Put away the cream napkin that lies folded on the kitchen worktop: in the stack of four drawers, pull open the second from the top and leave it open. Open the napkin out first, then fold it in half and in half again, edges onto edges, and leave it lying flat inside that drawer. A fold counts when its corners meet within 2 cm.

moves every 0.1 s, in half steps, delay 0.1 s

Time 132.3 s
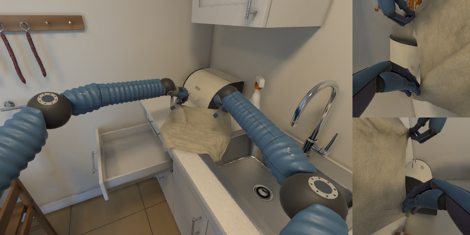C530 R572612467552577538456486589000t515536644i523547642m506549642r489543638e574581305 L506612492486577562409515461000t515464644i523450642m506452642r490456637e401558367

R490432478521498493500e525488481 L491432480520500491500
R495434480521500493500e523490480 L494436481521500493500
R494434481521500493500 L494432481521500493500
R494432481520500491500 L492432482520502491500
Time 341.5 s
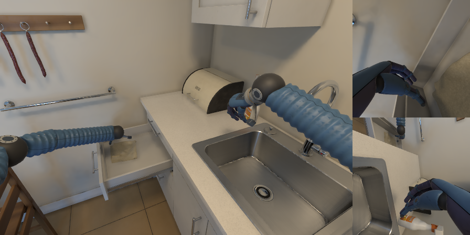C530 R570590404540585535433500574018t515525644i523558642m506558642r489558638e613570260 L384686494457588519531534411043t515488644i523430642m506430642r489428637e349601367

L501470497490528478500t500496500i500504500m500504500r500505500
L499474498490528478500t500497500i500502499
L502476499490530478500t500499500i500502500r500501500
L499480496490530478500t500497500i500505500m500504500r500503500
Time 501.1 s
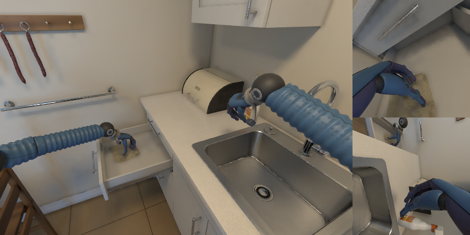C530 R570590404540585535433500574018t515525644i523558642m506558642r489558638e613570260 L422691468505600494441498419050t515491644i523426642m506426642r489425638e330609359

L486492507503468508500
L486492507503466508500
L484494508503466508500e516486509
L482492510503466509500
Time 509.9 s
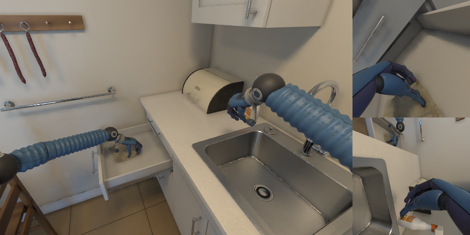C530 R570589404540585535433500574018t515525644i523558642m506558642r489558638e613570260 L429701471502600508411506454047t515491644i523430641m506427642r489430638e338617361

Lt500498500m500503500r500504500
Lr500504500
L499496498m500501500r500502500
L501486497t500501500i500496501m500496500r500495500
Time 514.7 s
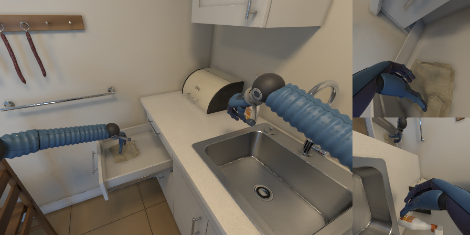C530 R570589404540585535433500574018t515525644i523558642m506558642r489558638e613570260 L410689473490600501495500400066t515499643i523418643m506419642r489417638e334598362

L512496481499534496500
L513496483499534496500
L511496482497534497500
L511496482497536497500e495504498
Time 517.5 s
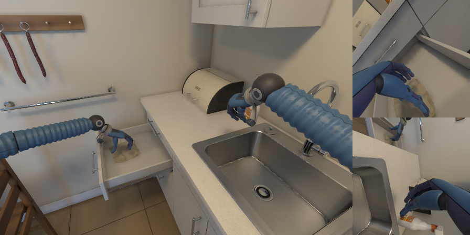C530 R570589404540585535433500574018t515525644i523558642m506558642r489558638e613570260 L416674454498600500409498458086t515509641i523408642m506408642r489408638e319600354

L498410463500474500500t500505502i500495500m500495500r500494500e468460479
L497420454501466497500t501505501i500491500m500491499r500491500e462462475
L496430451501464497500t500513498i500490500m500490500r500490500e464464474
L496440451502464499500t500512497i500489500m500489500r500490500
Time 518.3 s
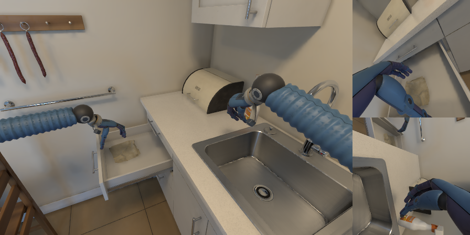C530 R570590404540585535433500574018t515525644i523558642m506558642r489558638e613570260 L415645436500600501438501422116t515526639i523389642m506389642r489389638e303585343

L498442450502464499500
L498444452501464497500
L497446454499466498500e494480494
L498458463500474500500
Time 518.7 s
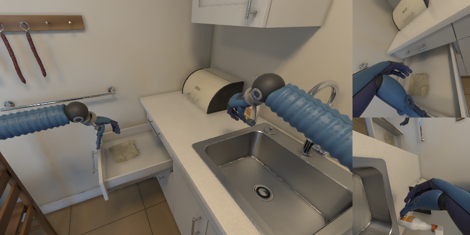C530 R570589404540585535433500574018t515525644i523558642m506558642r489558638e613570260 L414634427501600502461503408116t515527639i523389642m506389642r489389638e298582339

L500468475501482502500
L501482485500490500500
hold
hold
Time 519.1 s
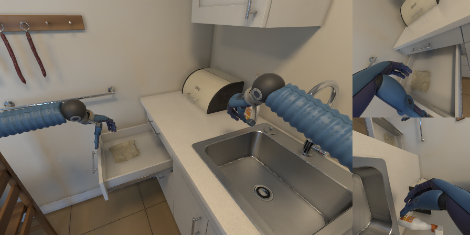C530 R570590404540585535433500574018t515525644i523558642m506558642r489558638e613570260 L413629422501600503472503404116t515527639i523389642m506389642r489389638e297579338

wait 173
Rt500498500i500502500m500502500r500502500
Rt500494500i500505500m500506500r500506500
Rt500491500i500508500m500509500r500509500
Rt500489499i500510500m500510500r500511500
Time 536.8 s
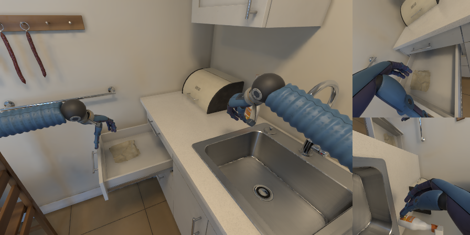C530 R570590404540585535433500574022t515523644i523561642m506560642r489561638e613570260 L413629422501600502472503404116t515527639i523389642m506389642r489389638e297579338

Rt500489499i500511500m500511500r500511500
Rt500488499i500511500m500511500r500511500
Rt500487498i500511500m500511500r500510500
Rt500489498i500509500m500509500r500509500
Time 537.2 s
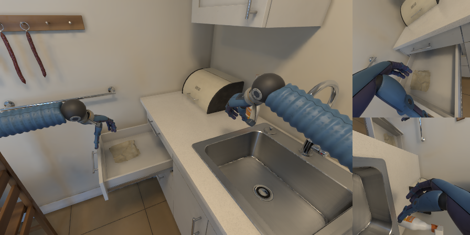C530 R570590404540585535433500574049t515511644i523574642m506574642r489575638e613570260 L413629422501600502472503404116t515527639i523389642m506389642r489389638e297579338

Rt500493499
hold
hold
hold
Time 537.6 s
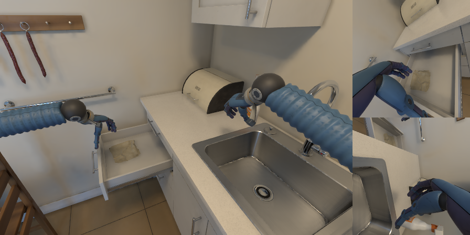C530 R570590404540585535433500574068t515500643i523583642m506583642r489584638e613570260 L413629422501600502472503404116t515527639i523389642m506389642r489389638e297579338

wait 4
R505496496
R506496494
hold
hold
hold
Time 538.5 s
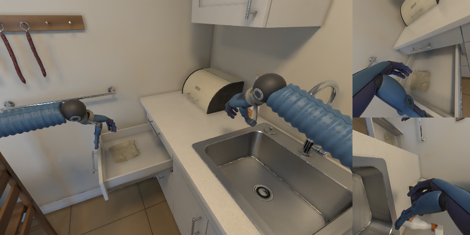C530 R571589404540585535433500574068t515500643i523583642m506583642r489584638e613570260 L413629422501600502472503404116t515527639i523389642m506389642r489389638e297579338

hold
hold
hold
hold
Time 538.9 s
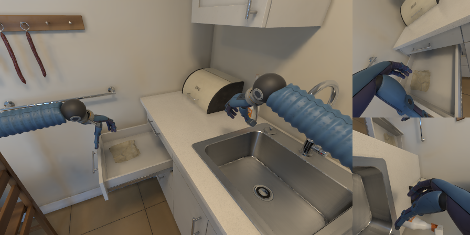C530 R570589404540585535433500574068t515500643i523583642m506583642r489584638e613570260 L413629422501600502472503404116t515527639i523389642m506389642r489389638e297579338

hold
hold
hold
hold
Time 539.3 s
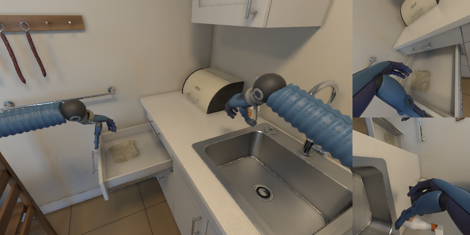C530 R570589404540585535433500574068t515500643i523583642m506583642r489584638e613570260 L413629422501600502472503404116t515527639i523389642m506389642r489389638e297579338

done
